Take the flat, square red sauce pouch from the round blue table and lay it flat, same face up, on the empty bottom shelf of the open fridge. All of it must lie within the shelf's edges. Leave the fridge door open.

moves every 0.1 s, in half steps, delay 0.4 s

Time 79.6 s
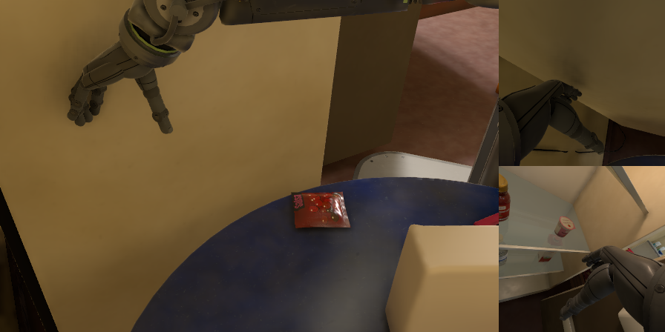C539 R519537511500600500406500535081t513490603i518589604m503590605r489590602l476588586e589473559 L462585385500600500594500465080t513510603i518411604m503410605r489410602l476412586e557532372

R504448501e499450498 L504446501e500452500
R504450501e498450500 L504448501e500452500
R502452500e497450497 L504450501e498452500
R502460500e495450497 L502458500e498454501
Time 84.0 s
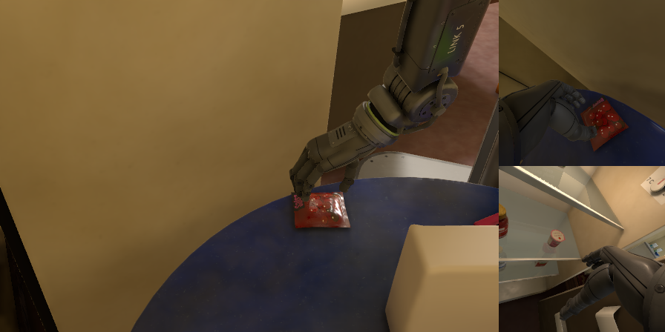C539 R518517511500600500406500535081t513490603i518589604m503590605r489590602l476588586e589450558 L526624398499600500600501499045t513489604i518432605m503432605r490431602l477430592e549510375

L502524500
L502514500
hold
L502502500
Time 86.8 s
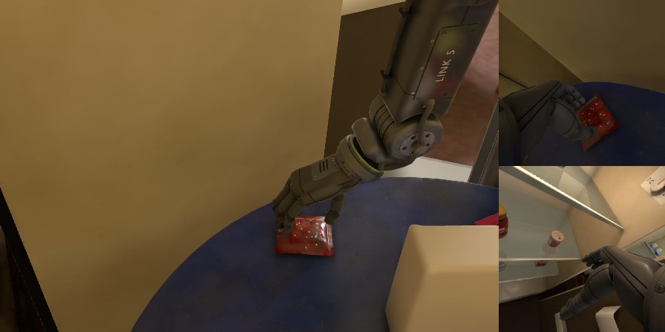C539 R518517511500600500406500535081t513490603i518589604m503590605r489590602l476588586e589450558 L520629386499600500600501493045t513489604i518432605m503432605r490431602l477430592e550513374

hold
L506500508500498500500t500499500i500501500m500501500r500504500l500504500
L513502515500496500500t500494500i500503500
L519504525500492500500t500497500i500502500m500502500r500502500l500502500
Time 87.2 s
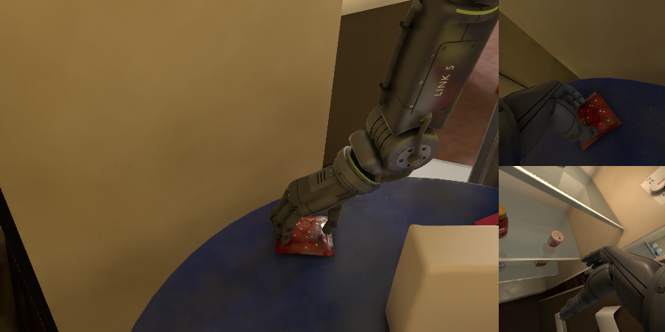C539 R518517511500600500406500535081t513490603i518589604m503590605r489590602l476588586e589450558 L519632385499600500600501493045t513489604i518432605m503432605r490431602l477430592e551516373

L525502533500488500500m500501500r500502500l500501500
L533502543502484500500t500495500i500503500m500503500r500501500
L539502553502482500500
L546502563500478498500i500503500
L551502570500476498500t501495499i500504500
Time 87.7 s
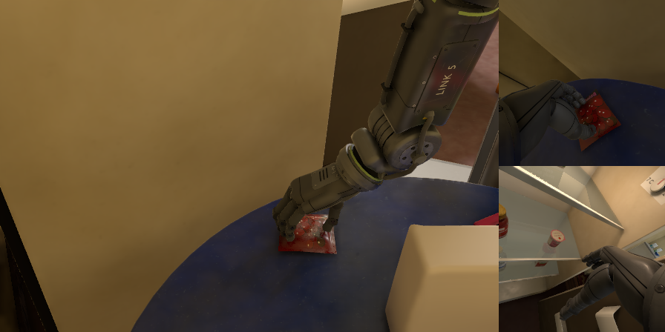C539 R518517511500600500406500535081t513490603i518589604m503590605r489590602l476588586e589450558 L521632387498600499600502495041t513486604i518434605m503432605r490435602l477433592e552516373

L554502573500476498500t501495499m500504500
L553504571500476500500
L546504563500478500500
L540504555502482499500
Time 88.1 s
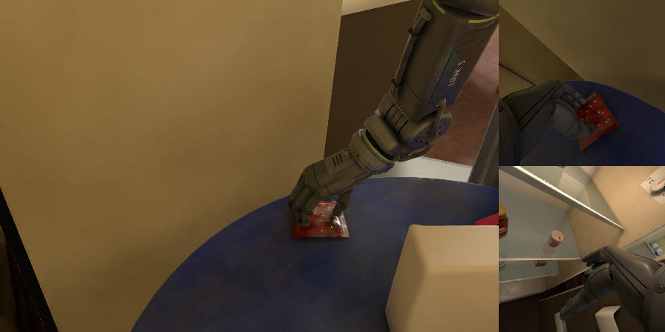C539 R518517511500600500406500535081t513490603i518589604m503590605r489590602l476588586e589450558 L526632395498600500600502506039t512485605i518434605m503432605r490435602l477433592e553519373

L533504543502486499500
L525504533502490499500
L516504520t501498500
Lt501499500
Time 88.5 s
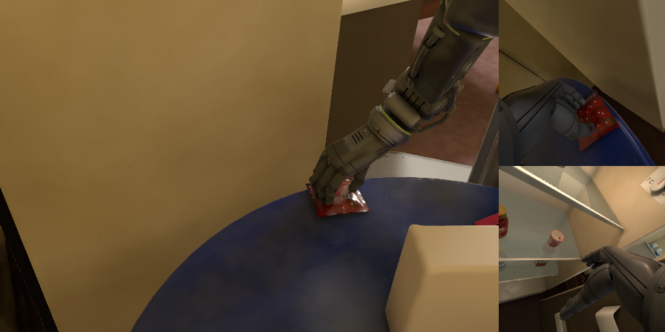C539 R519517511500600500406500535081t513490603i518589604m503590605r489590602l476588586e589450558 L535632407498600499598502520036t512483604i517435606m503433605r490435602l477433592e556526372

L505504503500498500500i500502499
L503504503t501500500i500502500
Li500501500
Li500501500
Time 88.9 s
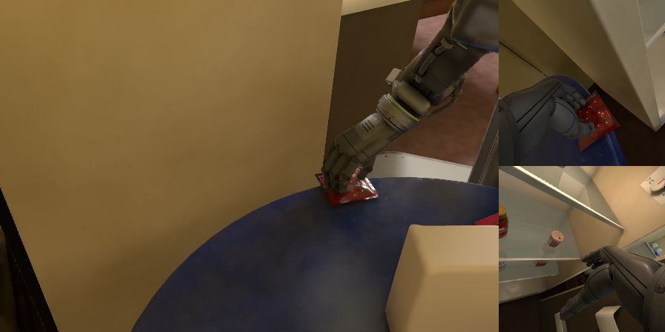C539 R518517511500600500406500535081t513490603i518589604m503590605r489590602l476588586e589450558 L539632413498600499596502527035t512483604i517436606m503433605r490435602l477433592e559531372

L501504502500500498500t501499500
L501504504
L500502508
L502502509502500499500
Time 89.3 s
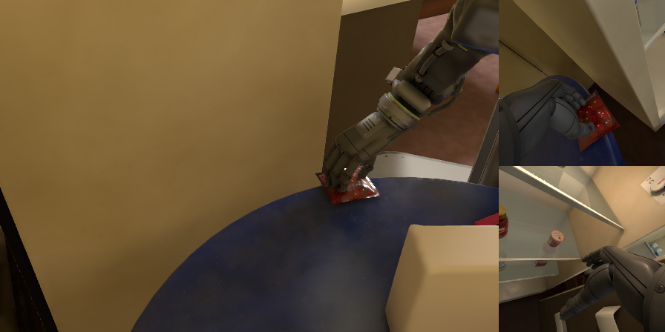C539 R518517511500600500406500535081t513490603i518589604m503590605r489590602l476588586e589450558 L539632413498600499596502527035t512483604i517436605m503434605r490435602l477433592e559532372

L502500507t500499500
L501490504t500501500i500499500m501500500r500499500l500499500
L503480505t500503500i500498500r500498500
L509474515503502503500t500510500i500492500m500493500r500493500l500494500
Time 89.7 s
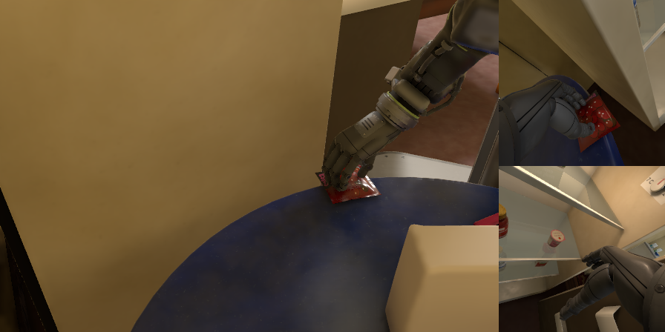C539 R519517511500600500406500535081t513490603i518589604m503590605r489590602l476588586e589450558 L539632414499600499596502527035t513483604i517437605m503434605r490435602l477433592e559532372

L518476527507504506500
L532486547513506514500r500495500
L542496562518510519500l500498500
L546504571522514528500
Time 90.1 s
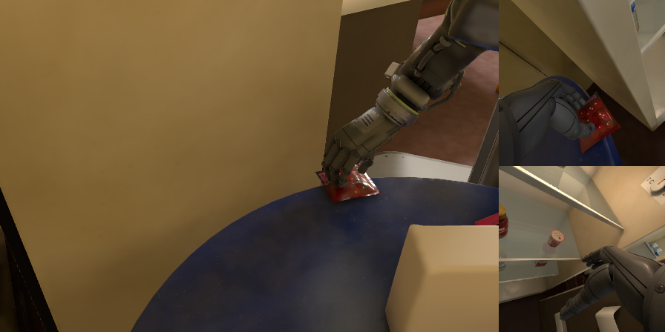C539 R518517511500600500406500535081t513490603i518589604m503590605r489590602l476588586e589450558 L539630415499600500596501527037t512485604i517435605m504435605r490434602l477433592e559531372

L546508571523518532500
L540508565521520538500
L532508555517520539500e568560508
L524510543515520541500e574552510
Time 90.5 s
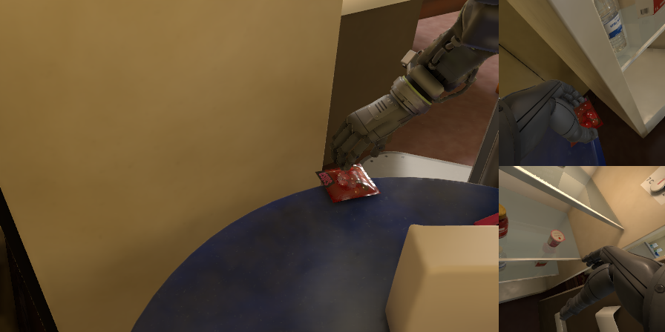C539 R518517511500600500406500535081t513490603i518589604m503590605r489590602l476588586e589450558 L544628423491599508597507523051t512493604i517429605m503428605r490428602l477427592e561534371

L517510531513520540500e578542511
L510510519508518543500e575538512
L505510512506516543500e572534516
L500512502502510544500e567536521
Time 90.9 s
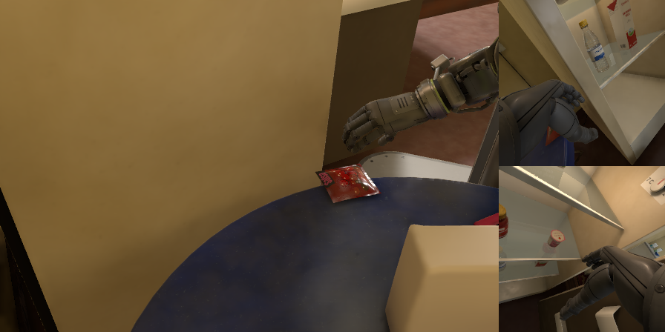C539 R518517511500600500406500535081t513490603i518589604m503590605r489590602l476588586e589450558 L550629435471593522595526514052t513493604i517429605m503428605r490428602l477426592e571546372

L495512495498504541500e564536524
L492512484491494535500e561534527
L487510476487484530500e563532530
L485510470482474522500e571530536
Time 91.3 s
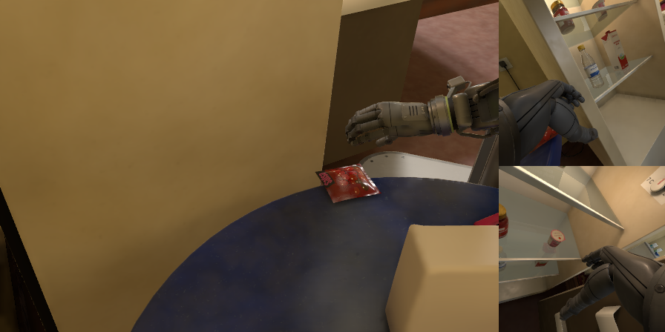C539 R519517511500600500406500535081t513490603i518589604m503590605r489590602l476588586e589450558 L551631438451582531587549506052t513493604i517429605m503428605r490428602l477426592e585553375

L483508467481466518500e582530543
L484508465480460514500e588530553
L485506468481456512500t500499500i500501500m500501500r500501500l500501500e590532563
L487504470483456510500e585534574
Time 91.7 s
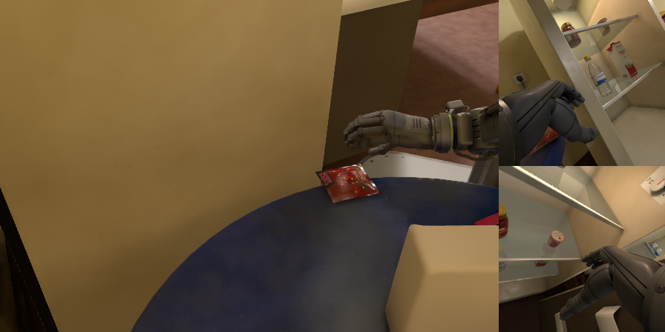C539 R518517511500600500406500535081t513490603i518589604m503590605r489590602l476588586e589450558 L548633435434571524574567506052t513493604i517429605m503428605r490428602l477426592e596559379

L488504472483456510500t500497500i500502500m500503500r500503500l500503500e578536583
L489504477485460513500t500495500i500502500m500501500r500502500l500502500e565536588
L491504479485462513500t500490500i500504500m500502500r500504500l500503500e549538586
L492502484486466513500t500499500i500501500m500500501l500502500e536534581
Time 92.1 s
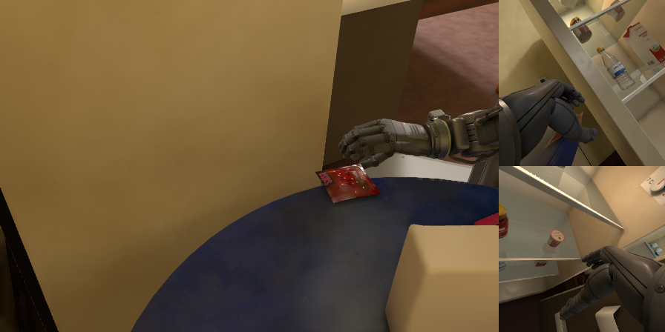C539 R519517511500600500406500535081t513490603i518589604m503590605r489590602l476588586e589450558 L545634428425566499566574515051t513493604i517429605m503429605r490429602l477427592e610564388

L493502486489470512500t500496500i500503500m500502500r500504500l500504500e525532574
L494500490491476512500t500501500r500502500l500502500e514528561
L496500491491480510500t500497500i500505500m500505499r500504500l500504500
L497500495492486508500m500505500
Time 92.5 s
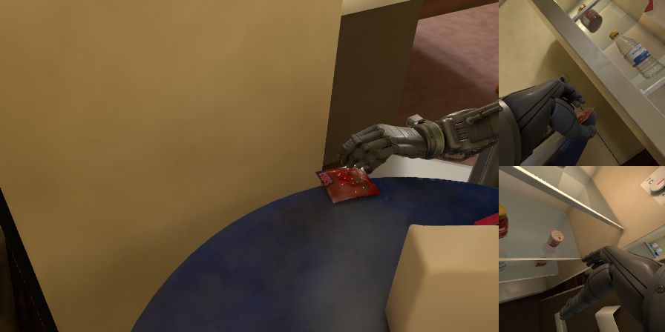C539 R519517511500600500406500535081t513490603i518589604m503590605r489590602l476588586e589450558 L543635423424560475556580522042t513486604i517432605m503430605r490432602l477430592e622570402

L499500496495490505500m500505500e502512527
L500500498497494503500t500497500m500500501
Lt500500501m500501500
R502500500 Lt500497500i500502500m500501500
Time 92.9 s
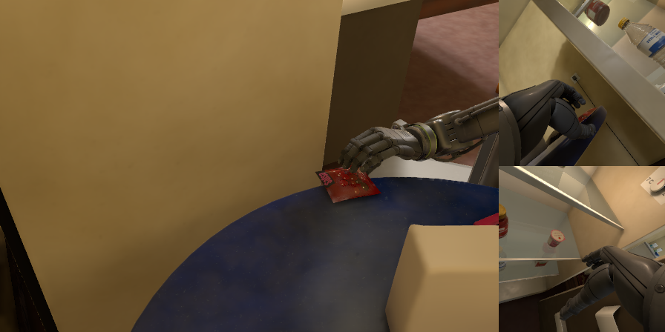C539 R519517511500600500406500535081t513490603i518589604m503590605r489590602l476588586e589450558 L542635421425553461546585525038t513485604i517435605m503434605r490435602l477434592e625576413

Lt500501500i501500500
hold
Lt500499500i500502500m500503500r500503500l500503500
L498498500t500496500i500502500m500501500
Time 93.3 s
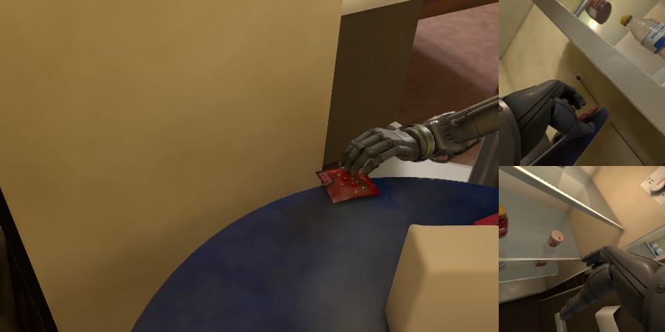C539 R519517511500600500406500535081t513490603i518589604m503590605r489590602l476588586e589450558 L542635420425550457544586525032t513483605i517438605m503437605r490437602l477435592e626577417

L496498499t501491499i499504500m500501500r500505500l500506500
Lt500497500i500503500m500504500r500504500l500504500
L498500500t500497500i500504500m500505500r500505500l500505500
Lt499503500i500504500m500505500r500505500l500505500
Li500504500m500505500r500505500l500505500
Li500505500m500505500r500505500l500505500
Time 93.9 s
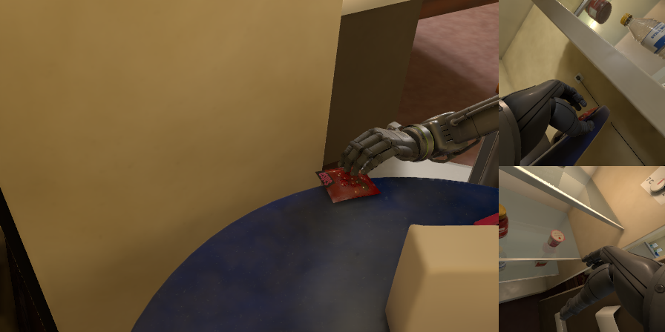C539 R519517511500600500406500535081t513490603i518589604m503590605r489590602l476588586e589450558 L541635420425551457544586525026t513478604i518440605m503439605r490441602l477439592e625577417

Lt500501500i500505500m500505500r500506500l500505500
Li500505500m500505500r500506500l500505500
Li500505500m500505500r500506500l500505500
Li500505500m500505500l500505500
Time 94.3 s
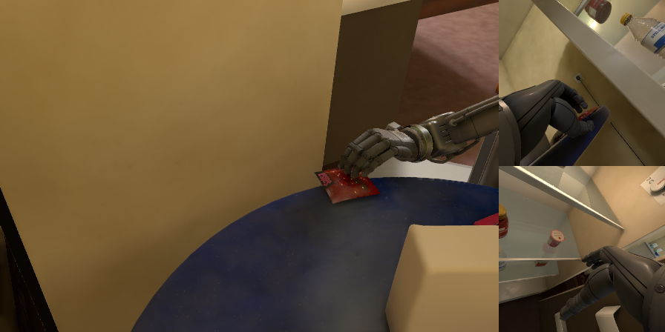C539 R519517511500600500406500535081t513490603i518589604m503590605r489590602l476588586e589450558 L541635420425550457544586525022t512480604i518445605m503445605r490447602l477445592e625577417

Li500505500m500500499r500500499l500505500
Lt500496500i500502499m500501499r500502499l500503500
Lt501492499i500503498m500502499r500503499
Lr500501499
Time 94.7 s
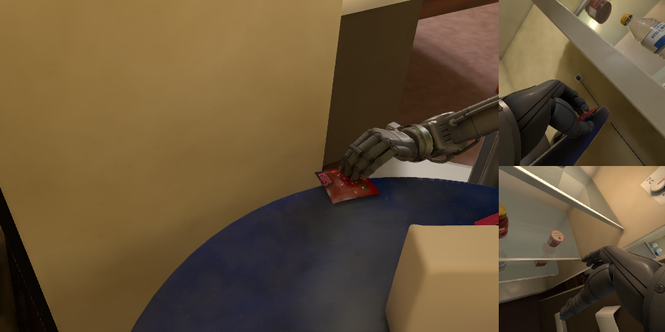C539 R519517511500600500406500535081t513490603i518589604m503590605r489590602l476588586e589450558 L541635420425550457544586525017t512480604i518450606m503450606r489452603l477451592e625577417

Lt501491498i499506498m500505499r500502499l500501500
Lr501503499
Lt500491498i499506498m501506498r501502499
Lt501490498i500506498r501503499
Lm501506497
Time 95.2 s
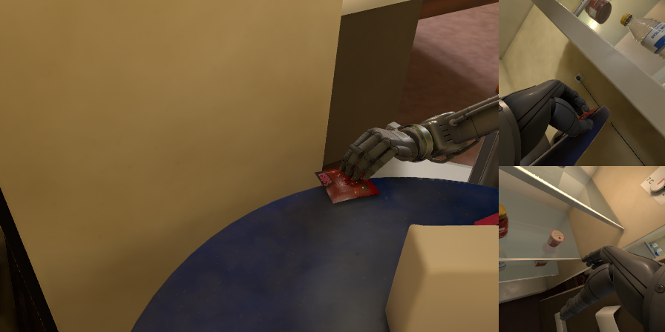C539 R519517511500600500406500535081t513490603i518589604m503590605r489590602l476588586e589450558 L541635420425550457544586525014t513478604i518452605m503450605r489453603l477455592e625577417

hold
L500500500
L500494500
L500488498
L501478494
L500470490
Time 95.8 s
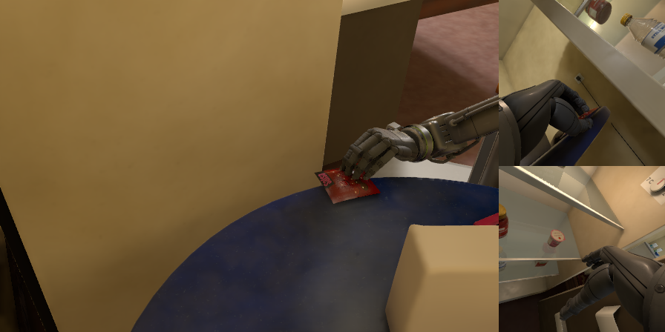C539 R519517511500600500406500535081t513490603i518589604m503590605r489590602l476588586e589450558 L541635420425550457544587524012t513476604i518453605m504451606r490453602l477456592e625577417

L501464486t500491497i499506498m500505498l499501500
L502462484
L502464484
L501468488
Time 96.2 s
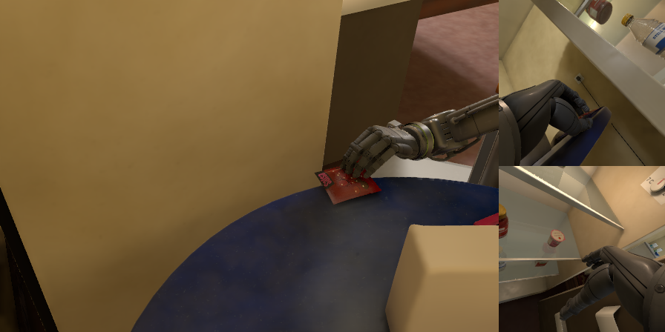C539 R519517511500600500406500535081t513490603i518589604m503590605r489590602l476588586e589450558 L541633419425550457544586525010t513475604i518454605m504452605r490454602l477456592e626576416

L500478492
hold
Lt500492498i500506498m500504499r500499500l500501500
hold
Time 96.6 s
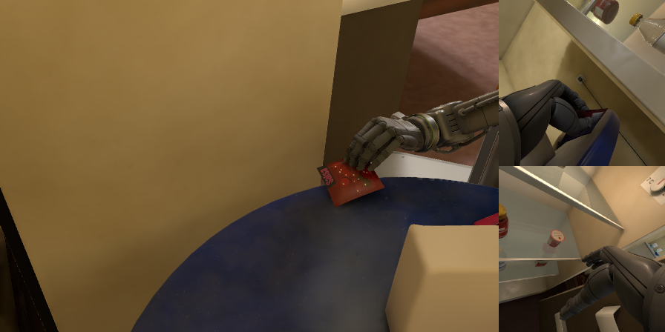C539 R519517511500600500406500535081t513490603i518589604m503590605r489590602l476588586e589450558 L541627417425551457544586525007t513474603i517454605m504454604r490456601l476457592e629572413

hold
L506488508
L513476515499498498500
L523470530498496493500t499491498m500504498l500501500
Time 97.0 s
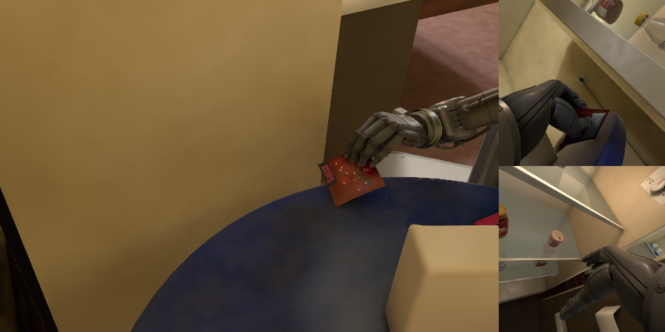C539 R519517511500600500406500535081t513490603i518589604m503590605r489590602l476588586e589450558 L541624416425551457544586525006t513473603i517454605m504455604r490456601l476457592e630571412

L531470543497494489500
L536476556497496487500
L538484565497500487500
L534494564498508491500e517488514
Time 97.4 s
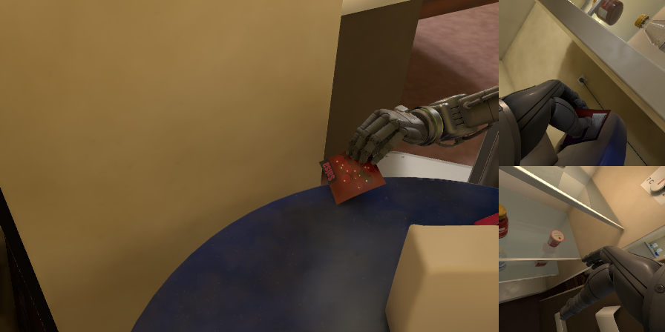C539 R518517511500600500406500535081t513490603i518589604m503590605r489590602l476588586e589450558 L542623417426551457544586525006t513474603i517455605m504455605r490455601l477458592e632570412

L525504558501516496500
L514522553504522499500
L504540550506526499500
L496556550508528500500
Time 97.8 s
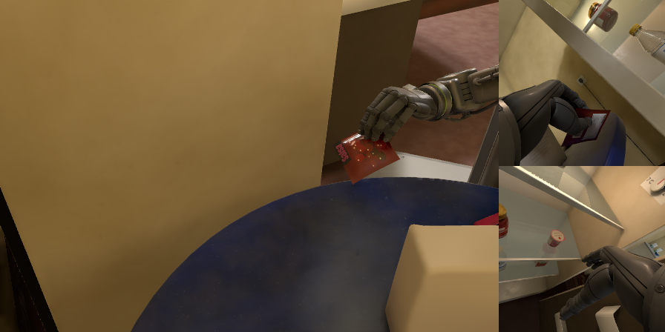C539 R519517511500600500406500535081t513490603i518589604m503590605r489590602l476588586e589450558 L547619425431556454550583525006t513474604i517455605m503455605r490455601l477458592e638567418

L490564547509526498500
L489556538507522498500
L491544529505516497500
L496524516
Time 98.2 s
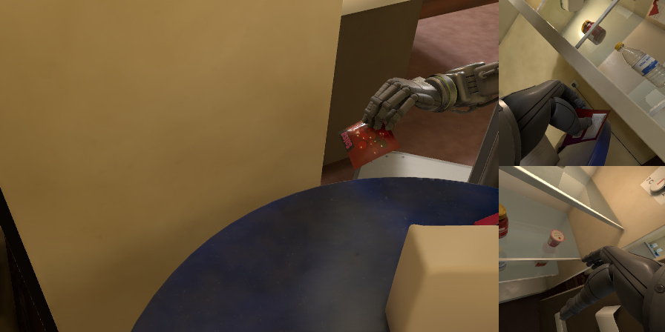C539 R519517511500600500406500535081t513490603i518589604m503590605r489590602l476588586e589450558 L550622435427558463554582520006t513474604i517455605m503455605r490455601l477458592e637567417

L498510508
hold
hold
hold
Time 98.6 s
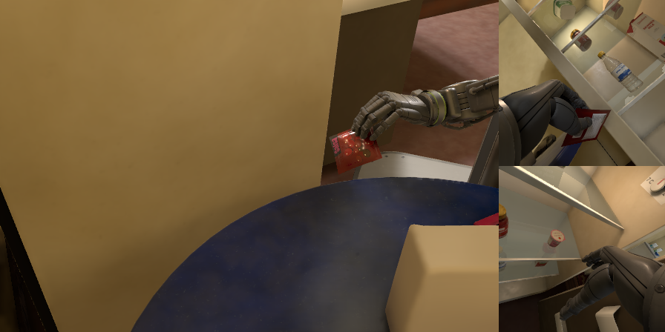C539 R519517511500600500406500535081t513490603i518589604m503590605r489590602l476588586e589450558 L548632443423559475557581516006t513474604i517455605m503455605r490455601l477458592e631573417

L502500500
R502504500 L502504500
R502512500e500514502 L502512500e499514496
R502524500e500526502 L500522500e499524496
R502534500e501540502 L500534500e501538494
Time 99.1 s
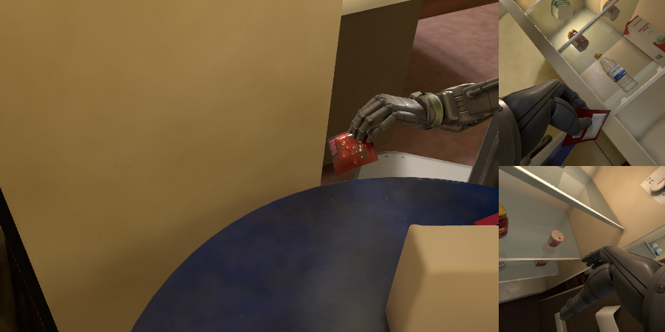C539 R519517511500600500406500535081t513490603i518589604m503590605r489590602l476588586e589450558 L548633444423560477558580515006t513474604i517455605m503455605r490455601l477458592e631573417

R502544500e502546500 L500544500e500546498
R501554502e500552500 L502554500e498552500
R501564502e496554499 L502562500e495556503
R500560500e496552499 L502558500e498554501
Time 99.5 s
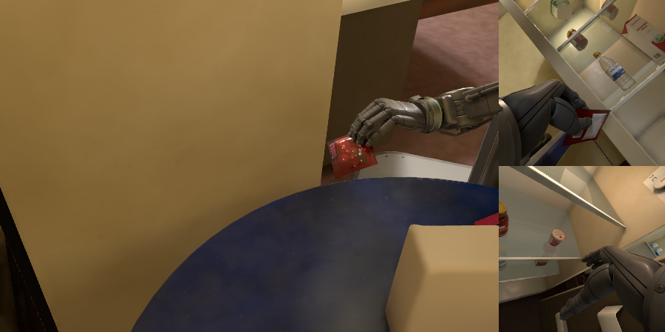C539 R519520511500600500406500535081t513490603i518589604m503590605r489590602l476588586e588452558 L548636444423560477558580515006t513474604i517455605m503455605r490455601l477458592e630575417

R500556500e498552500 L500556500e498554501
R502552500e500552500 L500552500e500552500
R502552500e500552500 L502552500e500552500
R502550500e500552500 L502548500e502550499
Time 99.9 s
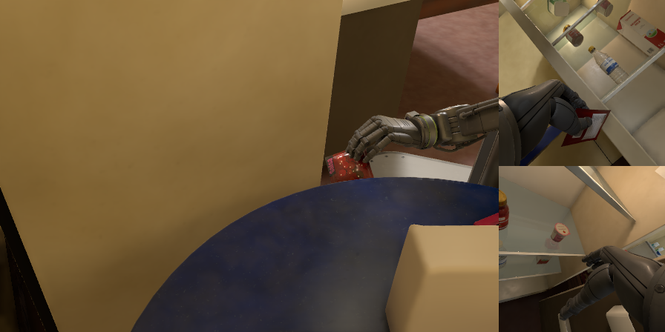C539 R519530512500600500406500535081t513490603i518589604m503590605r489590602l476588586e588460558 L548646444423560477558580515006t513474604i517455605m503455605r490455601l477458592e630584417

R502550500e500552500 L502550500e502550500
R502548500e502552500 L500548500e502550499
R502550500e500552500 L500550500i500505499m500505498e502552500
R502552500e500552500 L500552500e500552500
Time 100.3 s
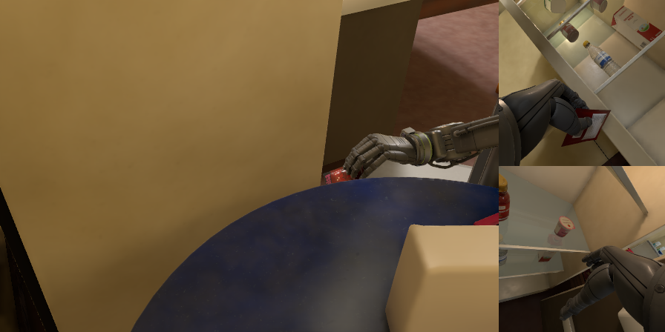C539 R519539512500600500406500535081t513490603i518589604m503590605r489590602l476588586e588469558 L548656444423560477558580515006t513474604i517455605m503455605r490455601l477458592e629594417

R502550500e500552500 L502552500e500550500
R500552500e500552500 L502552500e500550500
R500548500e500552500 L502548500e502550499
R502550500e500552500 L500548500e502550499
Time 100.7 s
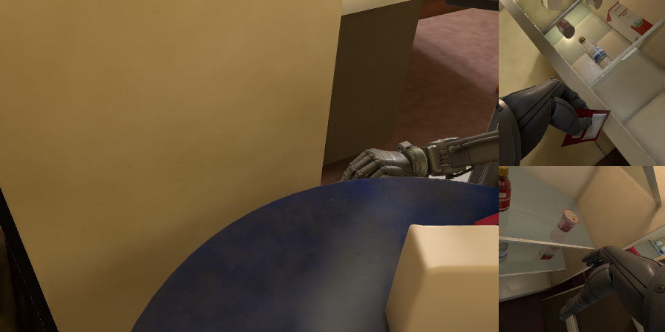C539 R519548511500600500406500535081t513490603i518589604m503590605r489590602l476588586e588479558 L548665444423560477558580515006t513474604i518455605m503455605r490455601l477458592e630603417

R502550500e502552500 L500548500e500550498
R502554500e500552500 L500552500e500552500
R502552500e500552500 L502552500e500552500
R502552500e500552500 L500552500e500552500
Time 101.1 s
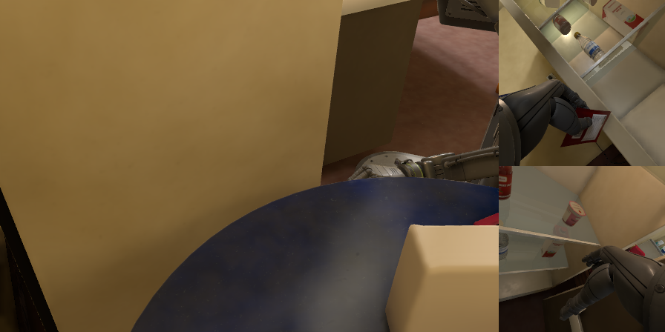C539 R519557511500600500406500535081t513490603i518589604m503590605r489590602l476588586e588488558 L548674444423560477558580515006t513474604i518455606m503455605r490455601l477458592e630612417

R502548500e500552500 L500550500e500550498
R500548500e500552500 L500550500e500550498
R500550500e500552500 L502550500e500550500
R500550500e500550500 L502548500e502550499
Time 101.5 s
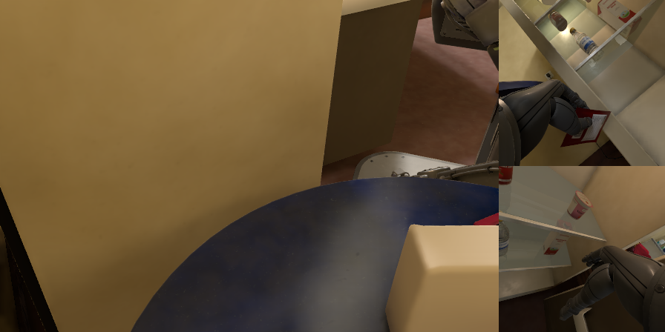C539 R519567511500600500406500535081t513490603i518589604m503590605r489590602l476588586e588497558 L548683444423560477558580515006t513474604i518455606m503455605r490455601l477458592e630621417

R501544502e504550501 L502542500e505546497
R502532500e505544503 L500532500e505540495
R502520500e503530503 L500522500e505526497
L500510500t498490497m501505497
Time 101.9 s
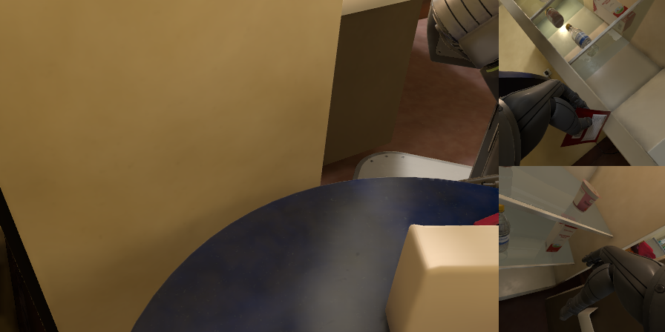C539 R519576511500600500406500535081t513490603i518589604m503590605r489590602l476588586e588506558 L548692444423560477558580515006t513474604i518455606m503455605r490455601l477458592e630630417

hold
hold
L499502512502502500500
L496504524502504500500
